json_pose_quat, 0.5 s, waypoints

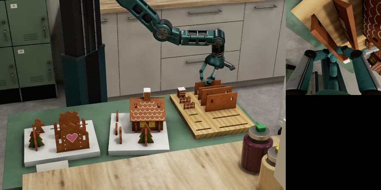R 485 215 88, -24 -33 -91, -18 -91 37, 4, tips 0 -8 150, 13 8 153, -7 4 151. Base. Camera 1236 -1546 1030, -47 74 -47, 84 53 -1
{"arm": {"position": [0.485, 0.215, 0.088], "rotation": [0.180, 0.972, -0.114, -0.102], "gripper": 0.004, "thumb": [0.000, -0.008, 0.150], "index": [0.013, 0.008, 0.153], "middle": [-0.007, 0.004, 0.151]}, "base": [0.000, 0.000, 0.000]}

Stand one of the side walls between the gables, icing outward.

{"arm": {"position": [0.483, 0.213, 0.120], "rotation": [0.192, 0.971, -0.108, -0.095], "gripper": 0.000, "thumb": [0.000, -0.001, 0.146], "index": [-0.007, -0.003, 0.142], "middle": [0.008, -0.005, 0.142]}}
